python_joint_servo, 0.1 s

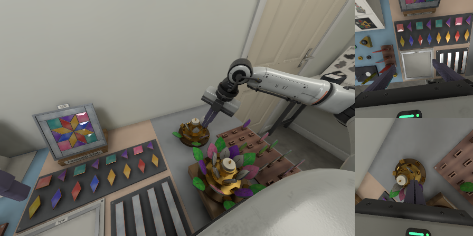R joints 75 76 -68 117 -92 83 99, 439 -327 101, 22 13 -97, -83 -50 -26, 2. L joints 120 64 -93 121 -66 103 -121, 350 270 219, 0 0 -100, 0 -100 0, 128. Torso joints 309. Base. Camera 145 -37 478, 67 -33 -66, -44 -90 0
right.servo_j([1.306, 1.326, -1.187, 2.039, -1.613, 1.456, 1.731])
right.gripper.move(0.002)
left.servo_j([2.088, 1.110, -1.627, 2.103, -1.159, 1.800, -2.106])
left.gripper.move(0.128)
torso.move(0.309)
base.move(0.000, 0.000, 0.000)

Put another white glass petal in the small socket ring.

right.servo_j([1.298, 1.323, -1.191, 2.035, -1.621, 1.446, 1.730])
right.gripper.move(0.000)
